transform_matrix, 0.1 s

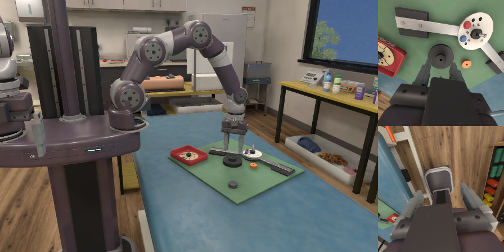R 341 -75 277, 0 0 -100, 0 -100 0, 94. L 45 597 76, 0 1 -100, 64 77 1, 47. Base. Camera 943 119 518, -90 29 -33, 30 95 1
right matrix: 1.000 0.000 -0.001 0.341 0.000 -1.000 -0.002 -0.075 -0.001 0.002 -1.000 0.277; gripper: 0.094
left matrix: -0.772 0.636 -0.002 0.045 0.636 0.772 0.009 0.597 0.007 0.006 -1.000 0.076; gripper: 0.047
base: 0.000 0.000 0.000

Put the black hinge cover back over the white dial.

right matrix: 1.000 0.000 -0.001 0.341 0.000 -1.000 -0.001 -0.075 -0.001 0.001 -1.000 0.277
left matrix: -0.771 0.637 -0.001 0.045 0.637 0.771 0.008 0.597 0.006 0.006 -1.000 0.073
